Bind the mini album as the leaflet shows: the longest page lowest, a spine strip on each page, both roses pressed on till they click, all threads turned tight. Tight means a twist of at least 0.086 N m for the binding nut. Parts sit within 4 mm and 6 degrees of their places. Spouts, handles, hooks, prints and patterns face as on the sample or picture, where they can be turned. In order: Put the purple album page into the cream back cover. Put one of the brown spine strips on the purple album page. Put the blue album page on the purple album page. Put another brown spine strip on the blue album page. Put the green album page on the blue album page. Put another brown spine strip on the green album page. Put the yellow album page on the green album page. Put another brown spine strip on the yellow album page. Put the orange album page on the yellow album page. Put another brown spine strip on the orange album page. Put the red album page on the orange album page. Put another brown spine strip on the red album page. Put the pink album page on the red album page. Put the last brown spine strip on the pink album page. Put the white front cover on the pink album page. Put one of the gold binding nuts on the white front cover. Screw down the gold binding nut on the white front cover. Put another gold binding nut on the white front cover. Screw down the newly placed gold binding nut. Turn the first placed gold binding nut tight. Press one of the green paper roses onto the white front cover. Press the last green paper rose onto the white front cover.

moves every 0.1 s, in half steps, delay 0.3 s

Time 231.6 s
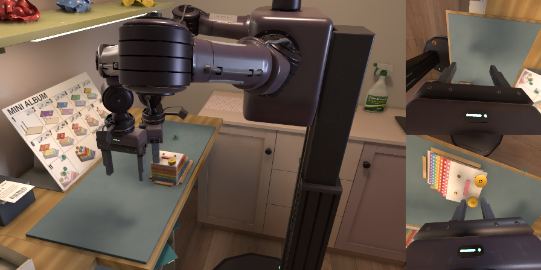C528 R467631457500600500513500401034e489536522 L454617411500600500403500524080e488526349

R501498501501400501500e501470482
R503498500501398501500
R503498500500398500500e504466484
R503498503500398500500
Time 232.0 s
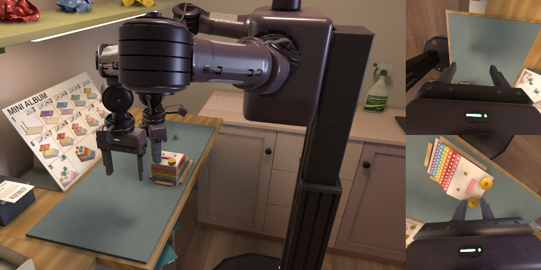C528 R467632457500600499544500410033e489534522 L454617411500600500403500524080e488525350

R503498503500398500500
R503498503500404500487e506470480
R503498503500442500500
R503498500500480500500
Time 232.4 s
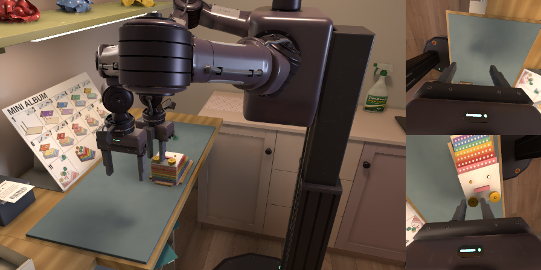C528 R467632457500600500595500468033e490526519 L454617411500600500403500524080e488526350

hold
hold
hold
hold
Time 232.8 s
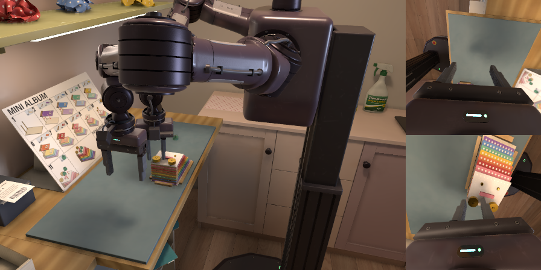C528 R467632457500600500599500514027e491522516 L454617411500600500403500524080e488525350

R503498503499502501494
hold
hold
R503500503501514501500
R503500503501528501500
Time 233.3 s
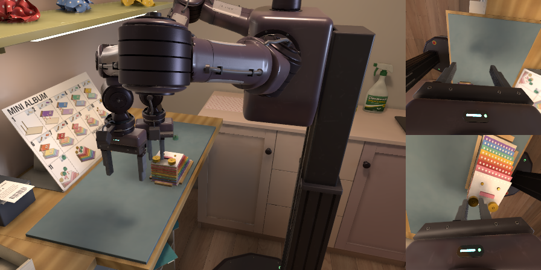C528 R467631457500600499599500513025e491522516 L454617411500600500403500524080e488525350

R503500503500534500500
R503500503499536499500
R503500500500536500500
R503498500500532500500
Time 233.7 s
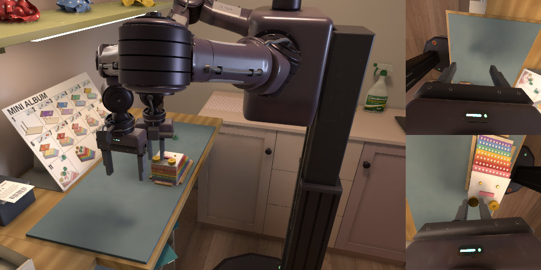C528 R467632457499600500600501497025e491523517 L454617411500600500403500524080e488525350

R503498500500518500500
R503498500500506500500
hold
hold
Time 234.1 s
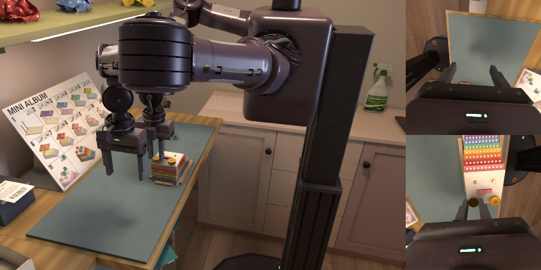C528 R467632457500600500597500476025e490526519 L454617411500600500403500524080e488525350

hold
hold
hold
R504498499
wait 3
R503498500499542501500e499510504
R503498500499584501500
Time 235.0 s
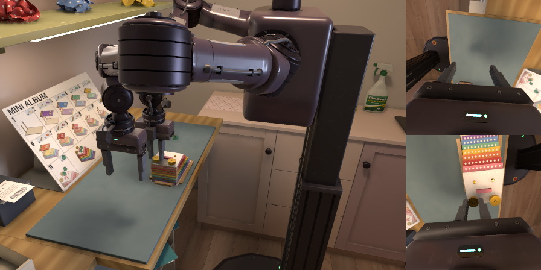C528 R467632457500600500597500475024e490526518 L454617411500600500403500524080e488525350

R503500503499596499500
R504500504499598499500e496532510
R506500503499600499500
R506500500499594499510
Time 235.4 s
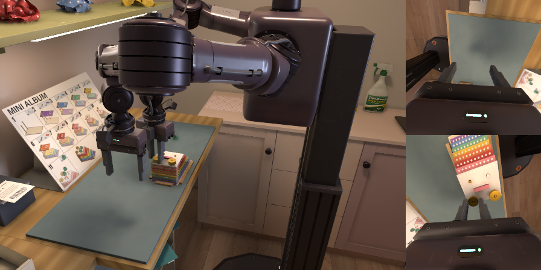C528 R467631457499600500585501447025e490528520 L454617411500600500403500524080e488526349

R506500500499556499509
R503500500500518500500
R503498500500504500500
hold
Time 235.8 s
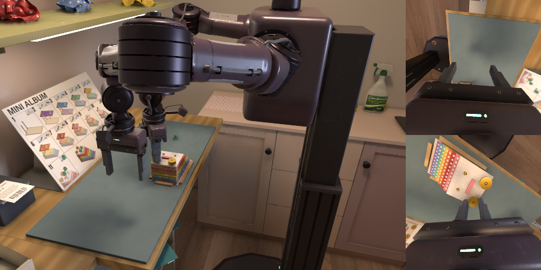C528 R467632457499600500527500404025e489535522 L454617411500600500403500524080e488525349

hold
R503500503500494500500
R503500503500456500500e500486492
R501498501500418500500
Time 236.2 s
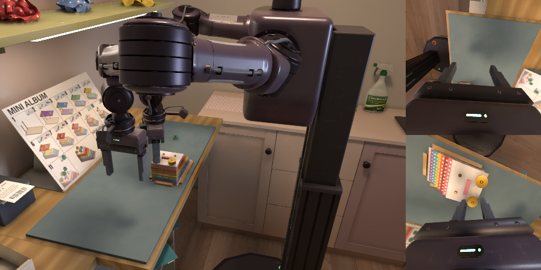C528 R467631457499600500519500402034e489536522 L454617411500600500403500524080e488525349

R501498501500402500500e503468486
R504500501500398500500
R504498501500396500500
R503498503500398500500e504468479
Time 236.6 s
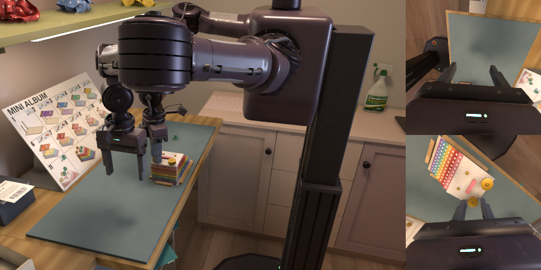C528 R467632457500600500558500418034e489531521 L454617411500600500403500524080e488525350

R501498501501398501500
R501496501500404503487
R504498501500442500500
R503498503500480500500
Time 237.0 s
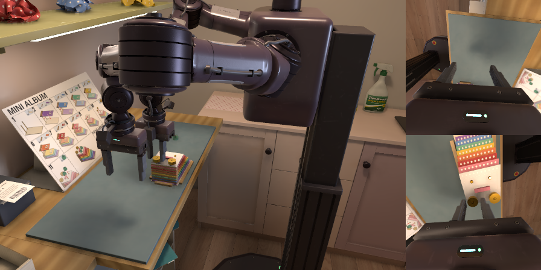C528 R467632457500600500599500483034e491524517 L454617411500600500403500524080e488525350

hold
hold
hold
hold
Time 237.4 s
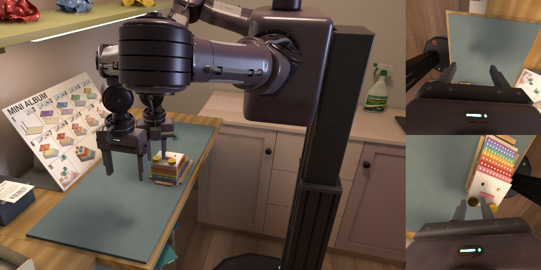C528 R467631457499600500598501520025e491522516 L454617411500600500403500524080e488525350

R501500501500502500495
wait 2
R503500503500514500500
R503500503500528500500e499506501
R503500500500536500500
R503500500500536500500
